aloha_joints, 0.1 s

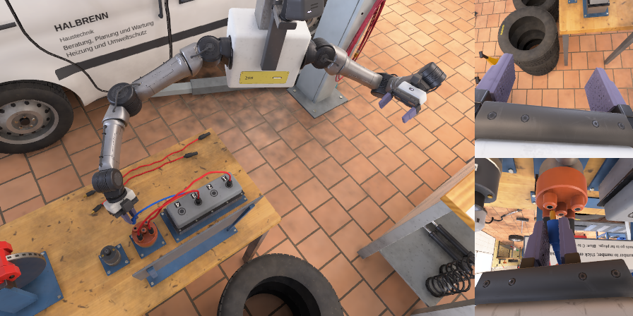R joints 59 64 -60 65 97 -61 -54, 605 -550 179, 42 29 -86, -70 71 -10, 16. L joints 18 65 28 117 114 -91 140, 387 412 476, 45 -71 -55, -89 -36 -27, 94. Torso joints 358. Camera 1040 -337 1263, -52 16 -84, 12 99 11
[0.310, 1.136, 0.497, 2.036, 1.998, -1.587, 2.445, 1.00, 1.022, 1.116, -1.048, 1.137, 1.701, -1.072, -0.939, 0.17, 0.358]

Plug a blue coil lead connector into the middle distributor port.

[0.311, 1.136, 0.496, 2.036, 1.998, -1.586, 2.444, 1.00, 0.984, 1.113, -1.009, 1.151, 1.779, -1.020, -0.868, 0.00, 0.358]
